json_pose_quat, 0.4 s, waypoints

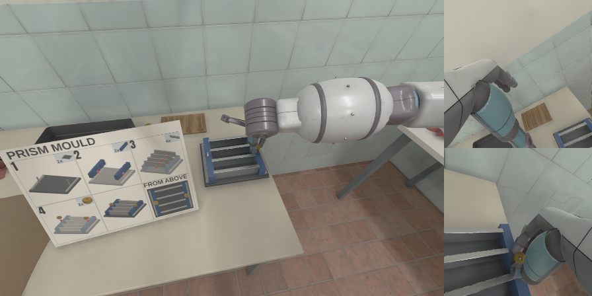R 621 -231 74, 0 1 -100, 78 -63 0, 18, tips 18 37 153, 30 75 154, 5 77 155. L 665 -72 588, 0 0 -100, -100 0 0, 119, tips 22 14 152, 30 -130 154, 6 -130 154. Base. Head -11 49. Camera 204 -15 574, 65 -13 -75, -20 -98 0
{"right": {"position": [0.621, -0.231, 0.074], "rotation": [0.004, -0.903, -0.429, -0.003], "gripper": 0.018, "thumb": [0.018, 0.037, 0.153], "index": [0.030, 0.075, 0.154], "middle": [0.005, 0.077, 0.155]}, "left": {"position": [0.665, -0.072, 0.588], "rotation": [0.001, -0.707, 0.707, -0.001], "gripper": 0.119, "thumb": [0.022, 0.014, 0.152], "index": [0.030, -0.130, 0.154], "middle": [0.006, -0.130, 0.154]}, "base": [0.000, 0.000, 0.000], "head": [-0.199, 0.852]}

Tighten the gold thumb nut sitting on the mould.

{"right": {"position": [0.621, -0.232, 0.074], "rotation": [0.002, -0.939, -0.343, 0.002], "gripper": 0.003, "thumb": [0.027, 0.062, 0.145], "index": [0.029, 0.061, 0.149], "middle": [0.006, 0.066, 0.151]}, "left": {"position": [0.664, -0.072, 0.588]}, "head": [-0.198, 0.853]}
